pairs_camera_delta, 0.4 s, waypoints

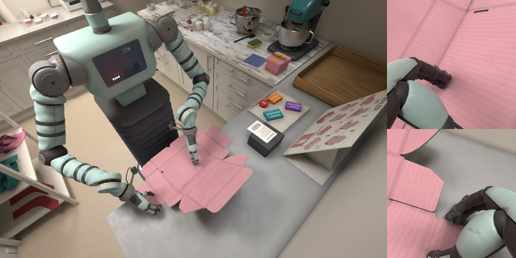R -158 296 744, 45 26 85, 56 66 -50, 46, tips 13 11 104, 18 67 105, 5 72 105. L -9 119 865, 2 56 83, -31 -79 54, 81, tips 13 11 103, 18 -89 104, 3 -88 105. Base. Camera 1676, -7 -60 -79

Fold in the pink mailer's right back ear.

R: position x=+23 y=+9 z=-14 rotation rx=+1.0 ry=+8.8 rz=-3.8 grip=-3 thumb thumb_x=+0 thumb_y=+0 thumb_z=+0 index index_x=+0 index_y=+0 index_z=-1 middle middle_x=-1 middle_y=-6 middle_z=+0 | L: position x=-1 y=+4 z=+8 rotation rx=+1.9 ry=-0.6 rz=+1.2 thumb thumb_x=+0 thumb_y=+0 thumb_z=+0 index index_x=+0 index_y=+0 index_z=+0 middle middle_x=+4 middle_y=+4 middle_z=+2 | base forward=+0 left=-1 turn_left=+0.0
